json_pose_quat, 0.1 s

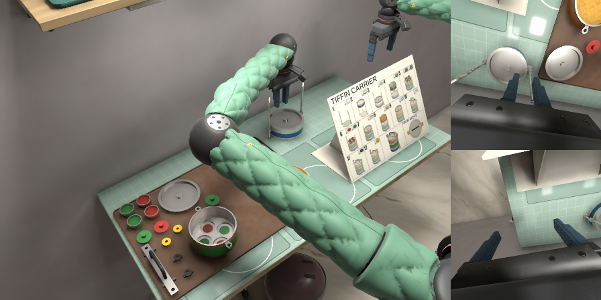R 732 -520 241, 0 0 -100, 1 100 0, 110. L 829 -99 177, 1 0 -100, 7 100 0, 28. Base. Camera 66 690 946, 61 -42 -67, -62 -78 -8
{"right": {"position": [0.732, -0.520, 0.241], "rotation": [0.002, -0.004, -1.000, 0.000], "gripper": 0.110}, "left": {"position": [0.829, -0.099, 0.177], "rotation": [0.003, 0.035, 0.999, 0.000], "gripper": 0.028}, "base": [0.000, 0.000, 0.000]}

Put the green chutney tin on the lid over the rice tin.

{"right": {"position": [0.732, -0.519, 0.241]}, "left": {"position": [0.805, -0.049, 0.179], "rotation": [0.000, 0.035, 0.999, 0.001], "gripper": 0.016}}
